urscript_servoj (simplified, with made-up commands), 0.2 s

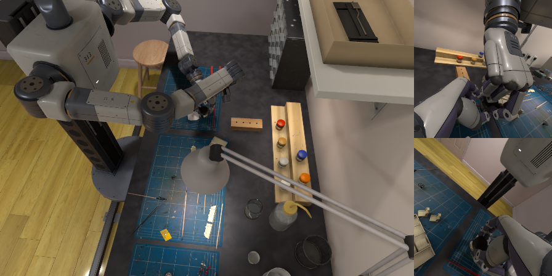R joints 82 -6 -92 51 112 -108 -129, 490 61 120, 0 1 -100, -99 -16 -1, 27, tips 15 27 124, 24 69 125, 6 69 125, -10 43 56, -22 42 51. L joints 44 58 -76 118 15 -20 115, 488 71 91, 3 -84 -55, -100 -3 0, 13, tips 14 -27 124, 15 -66 125, 7 -45 63, -10 -43 56, -22 -42 51. Torso joints 660. Base. Camera 657 -608 958, -12 53 -84, 97 23 0
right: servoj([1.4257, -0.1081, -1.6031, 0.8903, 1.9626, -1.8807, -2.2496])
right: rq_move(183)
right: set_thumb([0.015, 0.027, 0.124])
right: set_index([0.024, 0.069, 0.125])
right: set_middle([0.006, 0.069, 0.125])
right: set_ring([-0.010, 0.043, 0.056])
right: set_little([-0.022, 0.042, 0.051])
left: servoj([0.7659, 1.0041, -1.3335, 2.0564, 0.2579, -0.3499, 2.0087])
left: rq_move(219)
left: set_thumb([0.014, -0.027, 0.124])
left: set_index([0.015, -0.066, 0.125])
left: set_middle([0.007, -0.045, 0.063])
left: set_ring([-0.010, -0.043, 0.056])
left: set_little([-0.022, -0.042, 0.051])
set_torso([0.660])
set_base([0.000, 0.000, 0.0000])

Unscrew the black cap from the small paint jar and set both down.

right: servoj([1.4487, -0.1904, -1.6590, 0.8421, 1.8781, -1.9916, -2.5425])
right: rq_move(223)
right: set_thumb([0.019, 0.064, 0.108])
right: set_index([0.021, 0.048, 0.118])
right: set_middle([0.005, 0.050, 0.117])
right: set_ring([-0.011, 0.042, 0.056])
right: set_little([-0.021, 0.041, 0.052])
left: servoj([0.8047, 1.0100, -1.3710, 2.0448, 0.2960, -0.3168, 1.9806])
left: rq_move(254)
left: set_thumb([0.018, -0.065, 0.107])
left: set_index([0.023, -0.029, 0.106])
